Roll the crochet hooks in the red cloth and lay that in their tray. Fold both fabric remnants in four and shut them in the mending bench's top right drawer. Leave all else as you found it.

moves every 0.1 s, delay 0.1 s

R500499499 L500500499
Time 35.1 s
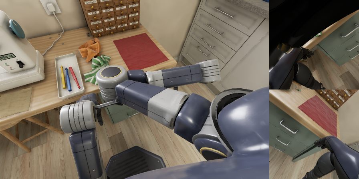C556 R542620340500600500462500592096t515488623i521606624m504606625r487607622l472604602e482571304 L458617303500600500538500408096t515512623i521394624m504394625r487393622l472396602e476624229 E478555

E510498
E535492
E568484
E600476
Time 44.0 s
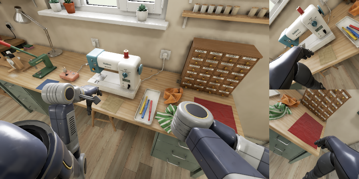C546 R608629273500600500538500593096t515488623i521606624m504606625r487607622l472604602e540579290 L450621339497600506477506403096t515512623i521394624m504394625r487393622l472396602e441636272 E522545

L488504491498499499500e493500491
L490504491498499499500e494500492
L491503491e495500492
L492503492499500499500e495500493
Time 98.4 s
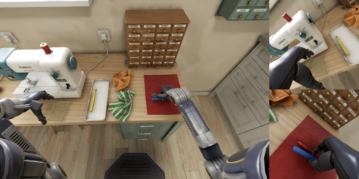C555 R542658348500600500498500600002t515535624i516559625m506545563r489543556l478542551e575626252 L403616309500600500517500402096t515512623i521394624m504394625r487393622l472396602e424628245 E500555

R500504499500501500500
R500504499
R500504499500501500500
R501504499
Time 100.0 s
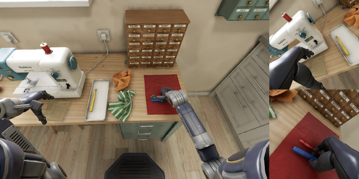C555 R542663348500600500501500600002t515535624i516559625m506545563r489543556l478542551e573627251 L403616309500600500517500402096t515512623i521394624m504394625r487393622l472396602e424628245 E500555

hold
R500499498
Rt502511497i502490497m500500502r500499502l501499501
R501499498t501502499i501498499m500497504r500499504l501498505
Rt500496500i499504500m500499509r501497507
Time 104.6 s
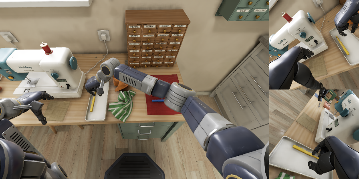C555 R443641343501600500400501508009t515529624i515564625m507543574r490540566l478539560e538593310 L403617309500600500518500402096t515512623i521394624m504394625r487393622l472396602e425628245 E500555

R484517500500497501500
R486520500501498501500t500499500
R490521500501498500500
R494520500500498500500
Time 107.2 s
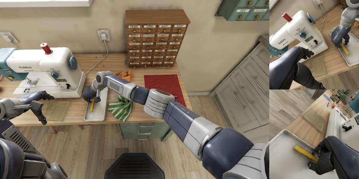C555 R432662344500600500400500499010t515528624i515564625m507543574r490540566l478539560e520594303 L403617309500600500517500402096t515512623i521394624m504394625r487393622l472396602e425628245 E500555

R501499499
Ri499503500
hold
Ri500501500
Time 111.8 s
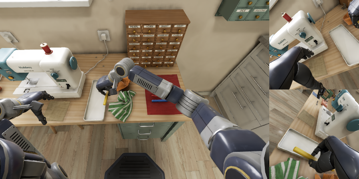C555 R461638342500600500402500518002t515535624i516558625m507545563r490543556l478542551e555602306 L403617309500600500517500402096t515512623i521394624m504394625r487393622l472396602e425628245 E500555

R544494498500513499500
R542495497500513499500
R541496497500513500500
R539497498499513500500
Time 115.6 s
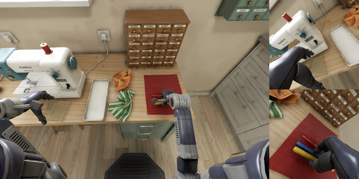C555 R541659340501600500499500600002t515535624i516558625m507545563r490543556l478542551e544630240 L403617309500600500517500402096t515512623i521394624m504394625r487393622l472396602e425628245 E500555

R500504499
R501504499
R501504499501501500500
R501504499
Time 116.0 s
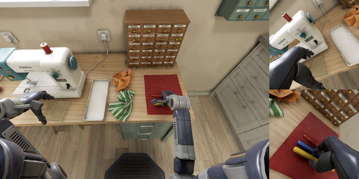C555 R541661340500600500500500600002t515535624i516558625m507545563r490543556l478542551e540630240 L403617309500600500517500402096t515512623i521394624m504394625r487393622l472396602e425628245 E500555

R500504499500501500500
R501504498
R501504499
R501504499
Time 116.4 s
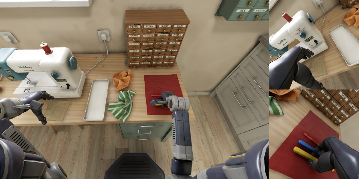C555 R541663340500600500502500600002t515535624i516558625m507545563r490543556l478542551e537629239 L403617309500600500517500402096t515512623i521394624m504394625r487393622l472396602e425628245 E500555

R501503499
R500500499
hold
R501500500
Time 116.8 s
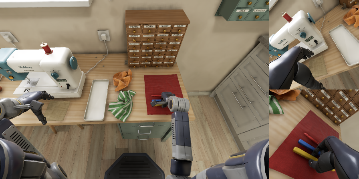C555 R541663340500600500502500600002t515534624i516558625m507545563r490543556l478542551e537629239 L403617309500600500518500402096t515512623i521394624m504394625r487393622l472396602e425628245 E500555

hold
hold
hold
hold
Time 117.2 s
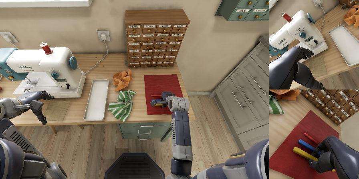C555 R541663340500600500502500600002t515534624i516558625m507545563r490543556l478542551e538629239 L403617309500600500517500402096t515512623i521394624m504394625r487393622l472396602e425628245 E500555

R501499498t501512496
R501499497t500506498i501494498
Rt500499500i500501500
Rt500499500i500502500
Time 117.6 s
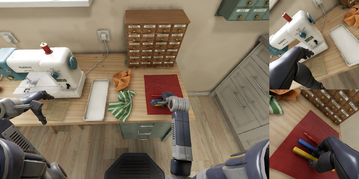C555 R542663340500600500502500600003t515534624i516558625m507545563r490543556l478542551e536629238 L403617309500600500517500402096t515512623i521394624m504394625r487393622l472396602e425628245 E500555

Rt500497500i499503500
hold
hold
R501499499i500502500m500500502r500499502l500499502
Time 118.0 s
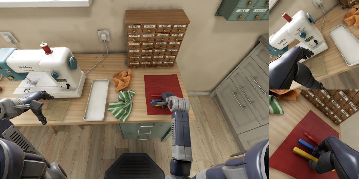C555 R542663340500600500502500600007t515531624i515561625m507545563r490543556l478542551e536629238 L403617309500600500517500402096t515512623i521394624m504394625r487393622l472396602e425628245 E500555

hold
Rm500498503r500498502l501499502
Rm500499503r500500502l501500502
Rr500500502
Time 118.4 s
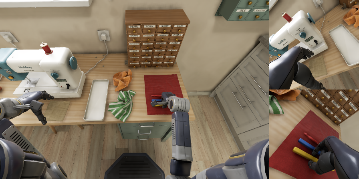C555 R542663340500600500502500600008t515530624i515563625m507544565r490541558l478540553e536629238 L403617309500600500517500402096t515512623i521394624m504394625r487393622l472396602e425628245 E500555

R500498499l500500501
R500495499
R501492499m500500502r500500502l500500501
R501491499m499499503l500500502
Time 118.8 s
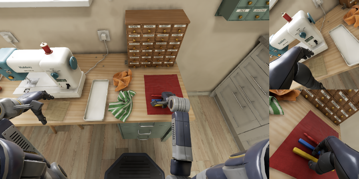C555 R542662339500600500502500600008t515530624i515563626m507543567r490541560l478540555e537629238 L403617309500600500517500402096t515512623i521394624m504394625r487393622l472396602e425628245 E500555

R501490499m499499504r500501503
R501490500r500500502l500500502
R501492501m500500502r500500502
R502493502m500500502r500500502l501500501
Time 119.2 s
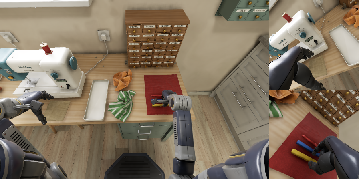C555 R542658340500600500502500600008t515530624i515563626m506542571r490542563l478540557e541630240 L403617309500600500517500402096t515512623i521394624m504394625r487393622l472396602e425628245 E500555

R503494504500499501500r500500502l501500501e543502509
R505495507m500501502e554499514
R506495509500499500500r500499501l500499501e549495517
R507496511500499500500
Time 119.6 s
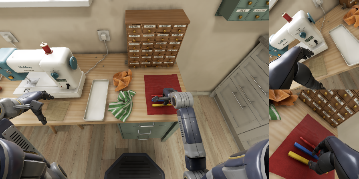C555 R543656342500600500501500600008t515530624i515563626m506542573r490541565l478540558e558630244 L403617309500600500517500402096t515512623i521394624m504394625r487393622l472396602e425628245 E500555

R506497511m500501501r500499501
R505497510500499500500l501500501
R504498508
R503498506501499500500
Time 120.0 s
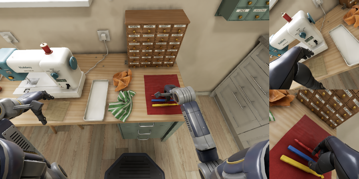C555 R545655347500600499499501600008t515530624i515563626m506544574r490540566l478539559e570628251 L403617309500600500517500402096t515512623i521394624m504394625r487393622l472396602e425628245 E500555

R502499503
hold
hold
hold
hold
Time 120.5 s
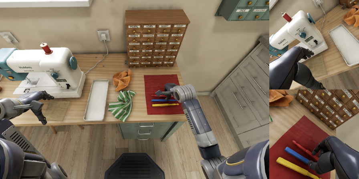C555 R546654349500600500498500600008t515530624i515563626m506544574r490540566l479540560e572627252 L403617309500600500517500402096t515512623i521394624m504394625r487393622l472396602e425628245 E500555

R500500499
hold
R500500498
hold
R500500499
hold
Rt500498501i500503501
Rt500490502i500513502m499501511r500499505l500499501
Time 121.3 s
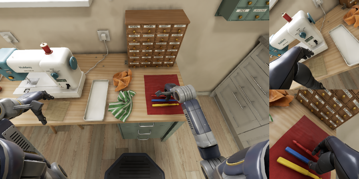C555 R546655348500600500498500600008t515530624i515563626m506544574r490540566l479540560e572627252 L403617309500600500517500402096t515512623i521394624m504394625r487393622l472396602e425628245 E500555

Rt500475503i501525502m498510532r499501525l501497513
Rt500465499i503531499m497538546r497527550l499509537
Rt500469496i503526497m498559537r498561548l495541546
Ri505518496m500551517r499560527l492567526
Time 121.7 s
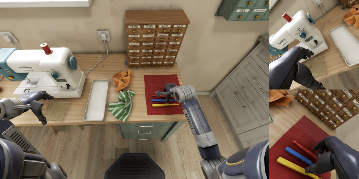C555 R546655348500600500498500600050t515507627i517588628m504555608r489542595l480537577e572627252 L403617309500600500517500402096t515512623i521394624m504394625r487393622l472396602e425628245 E500555

Ri503509498m501524502r500534506l492554504
Rm501509499r500515498l498526494
Rr500508499l500508497
Rm500503500
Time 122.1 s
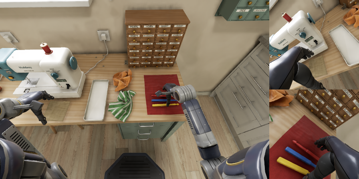C555 R546655348500600500498500600096t515489623i521606624m504603625r488601623l471602604e572627252 L403617309500600500517500402096t515512623i521394624m504394625r487393622l472396602e425628245 E500555

hold
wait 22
Rt500502501i500497501m500497500r500498500l500499500
R500501499t501500500i500499500m500500501r500500499l500501499
R500503499m500500501r500499500
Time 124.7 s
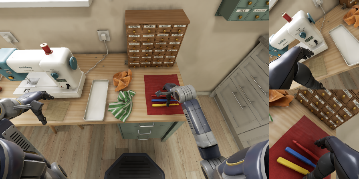C555 R546655348500600500498500600096t515489623i521605624m504606625r488606622l472602603e572627252 L403617309500600500517500402096t515512623i521394624m504394625r487393622l472396602e425628245 E500555

R499506499t500499500m500501500
R498508499t500501500m500499499r500499500l499503499
R498509499t500501501i500500501
R498511499t500502501i500499501m500498500r500499500
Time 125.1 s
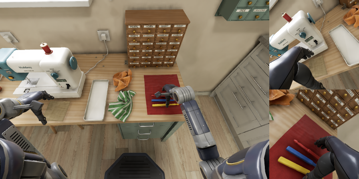C555 R545657348500600500498500600096t515488623i521605624m504605625r488605622l472601604e570628251 L403617309500600500517500402096t515512623i521394624m504394625r487393622l472396602e425628245 E500555

R498510499
R498508499500499500500r500499500
R499507499l500499500
R499505499
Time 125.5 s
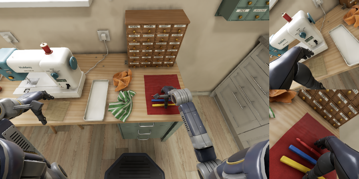C555 R544661348500600500498500600096t515490624i521604625m504603625r488604622l472603603e568629250 L403617309500600500517500402096t515512623i521394624m504394625r487393622l472396602e425628245 E500555

hold
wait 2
Rt500501500i500499500m500499500r500499500l500501500
hold
Rt500504501i500498501r500497500l501498502
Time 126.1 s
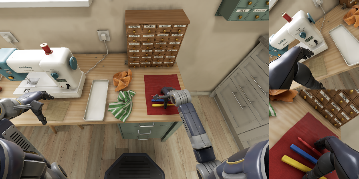C555 R544663348500600500497500600096t515491624i521603625m504603625r488603622l471603603e568629249 L403617309500600500517500402096t515512623i521394624m504394625r487393622l472396602e425628245 E500555

Rt500508502i500496501m500498500
Rt500504500i500495500m500495500r500495500
Rm500495500l500497501
Rt500501500i501500500m500499500
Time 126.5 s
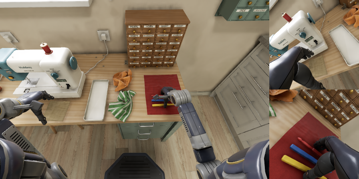C555 R544663348500600500497500600086t515497625i521597626m504599625r488599622l473599605e568629249 L403617309500600500517500402096t515512623i521394624m504394625r487393622l472396602e425628245 E500555

Rt500499500i501500500m500499500
Rt500504500i500497500m500498500r500497500l499500500
Rt500501500i500498500m500497500
R500500500t500501500m500499500
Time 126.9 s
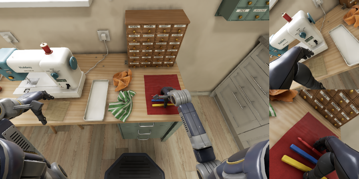C555 R544663348500600500497500600083t515499625i521596626m504597625r488596622l473594608e568629249 L403617309500600500517500402096t515512623i521394624m504394625r487393622l472396602e425628245 E500555

Rt500504500i500498500m500498500
Rt500501500i500499500m500499500
Rt500504500i500498500m500498500
Rt500498500i500501500m499500500
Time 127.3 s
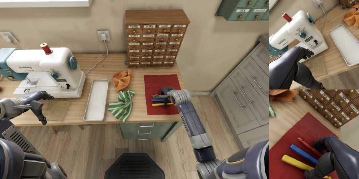C555 R544663349500600500497500600079t515501625i521594626m504595625r488595622l473593608e568629249 L403617309500600500517500402096t515512623i521394624m504394625r487393622l472396602e425628245 E500555

Rt500503500i500498500m500499500
Rt500501500m500497500r500497500l499500500
Ri500499500m500499500l500499500
Rt500504500i500498500m500498500l500501500
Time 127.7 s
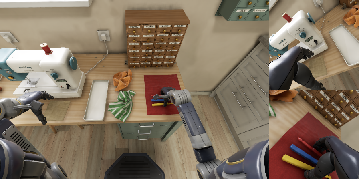C555 R544663349500600500497500600075t515503625i521593626m504593625r488593622l472592608e568629249 L403617309500600500517500402096t515512623i521394624m504394625r487393622l472396602e425628245 E500555

Rt500499500i499500500l500502499
Rt500503500i500498500m500498500
Rt500499500i500499500m500499500
Rt500504500i500498500m500499500r499496500l499500500
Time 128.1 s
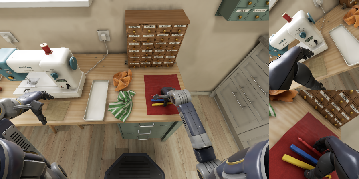C555 R544663349500600500497500600072t515504625i521592626m504592625r488592622l473590609e568629249 L403617309500600500517500402096t515512623i521394624m504394625r487393622l472396602e425628245 E500555

Rt500498500i500501500
R501499500t500503500i500499500m500498500r500497500
Rt500500499i500498500m500497500
Rt500501500i500499500m500499500
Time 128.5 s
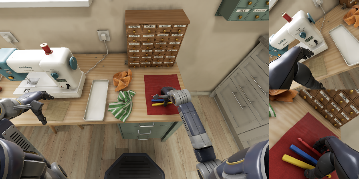C555 R544663349500600500497500600070t515505625i521591626m504590625r487588622l473588610e568629250 L403617309500600500517500402096t515512623i521394624m504394625r487393622l472396602e425628245 E500555

Rt500504500i500497500m500498500
Rt500501500i501500500m500499500
Rt500505500i500498500m500498500
Rt499499500i500501500m500499500r500497500l500500499
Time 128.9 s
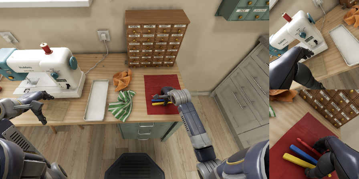C555 R544663349500600500497500600066t516508625i521589626m504588625r488588622l473588610e568629250 L403617309500600500517500402096t515512623i521394624m504394625r487393622l472396602e425628245 E500555

Rt500503500i500498500m500499500
Rt499500500i500497500m500497500
Rt500501500i500499500m500499500l499502499
Rt500505500i500498500m500498500
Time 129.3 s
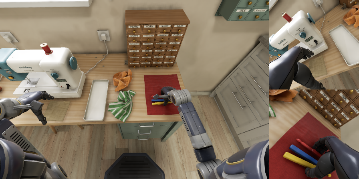C555 R544663349500600500497500600062t515509625i521586626m504586625r488586622l473584610e568629250 L403617309500600500517500402096t515512623i521394624m504394625r487393622l472396602e425628245 E500555

Rt500500499i500499500
Rt500504500i500497500m500498500r500497500l499500499
Rt500499500i500501500m499500500l499501499
Rt500505500i500498500m500499500l499501498
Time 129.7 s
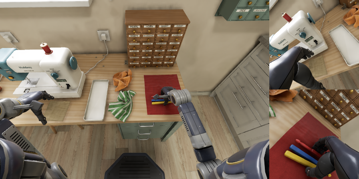C555 R544663349500600500497500600058t515512624i521585626m504585625r488584622l473582611e568629250 L403617309500600500517500402096t515512623i521394624m504394625r487393622l472396602e425628245 E500555

Rt500499500i500497500m500497500l499506498
Rt500502500i500496500m500495500r500496500l500503498
R500500500i500495500m500495500l500498499
Rt500503500i500499500m500500499
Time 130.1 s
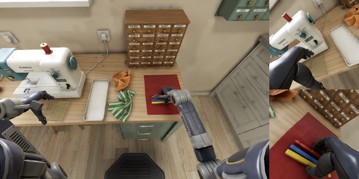C555 R544663349500600500497500600053t515513625i521582626m504581625r488581622l472585609e568629250 L403617309500600500517500402096t515512623i521394624m504394625r487393622l472396602e425628245 E500555

Rt500507500i500498500m500500499
Rt500501500m500499500
Rt500503499i500496499m500497500r500497500l500497500
Rt499500500i500496500m500496501
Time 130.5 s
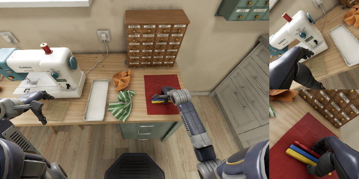C555 R544663349500600500497500600047t515517625i521579626m504580625r488579622l472581609e568628250 L403617309500600500517500402096t515512623i521394624m504394625r487393622l472396602e425628245 E500555

Rt500503500i500499500m500501500
Rt500506500i500498500m501500500l500499500
Rt501500500i500499500m500499500r500497500l500497500
R500499500t500503500i500497500m500497500
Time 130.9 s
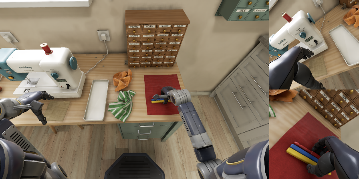C555 R544663349500600500497500600042t515521624i521576625m504579625r488577622l472578609e568628250 L403617309500600500517500402096t515512623i521394624m504394625r487393622l472396602e425628245 E500555

Rt500503499i500497500r500495500l500495500
Rt500505499i500496500m500498500r500495500l500496500
Rt500505499m500498500r500499500l500496500
Rr500499500
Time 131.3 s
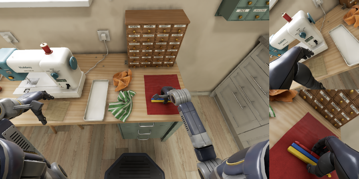C555 R544663349500600500497500600040t516520624i521575626m504575625r488573622l472573609e569628250 L403617309500600500517500402096t515512623i521394624m504394625r487393622l472396602e425628245 E500555

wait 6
Rr500498499
hold
hold
R501499499r500499500
R501498499r500499500
R501497500r500499500
R501497501r500499500
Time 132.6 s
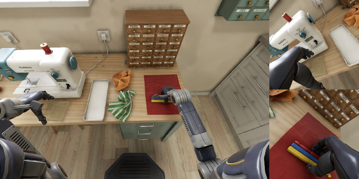C555 R544663349500600500497500600039t516521624i521575626m504575625r488573622l472572609e569628250 L403617309500600500517500402096t515512623i521394624m504394625r487393622l472396602e425628245 E500555

R501498502
R501499503
R501499504
R501499504
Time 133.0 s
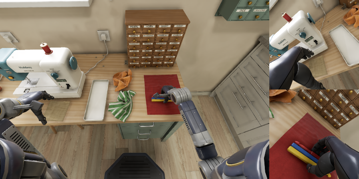C555 R544662350500600500497500600039t516521624i521575626m504575625r488573622l472572609e571628252 L403617309500600500517500402096t515512623i521394624m504394625r487393622l472396602e425628245 E500555

R501499504
R501499504
R501499504
R501500503
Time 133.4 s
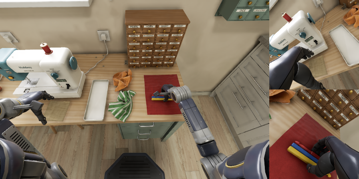C555 R545662353500600500497500600039t516521624i521575626m504575625r488573622l472572609e573627255 L403617309500600500517500402096t515512623i521394624m504394625r487393622l472396602e425628245 E500555

R500501502
R500501501t499505499
R500501500
R500501500
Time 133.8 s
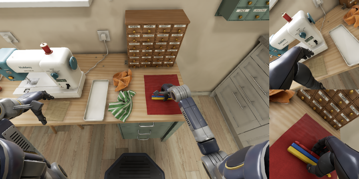C555 R545662354500600500497500600039t515521624i521575626m504575625r488573622l472572609e574626256 L403617309500600500517500402096t515512623i521394624m504394625r487393622l472396602e425628245 E500555

R500501500
hold
hold
Rt500503500
Rt500501500i500499500r500499500
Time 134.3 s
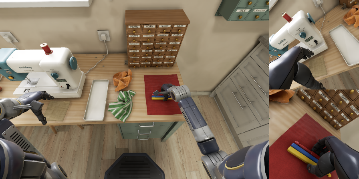C555 R545663354500600500497500600039t515521624i521575626m504575625r488573622l472572609e574626256 L403617309500600500517500402096t515512623i521394624m504394625r487393622l472396602e425628245 E500555

Rt500499500i500501500m500501500r500501500l500501500
Rt500498500i500503500m500503500r500503500l500503500
Rt500497500i500504500m500504500r500504500l500504500
Rt500496500i500505500m500505500r500505500l500505500
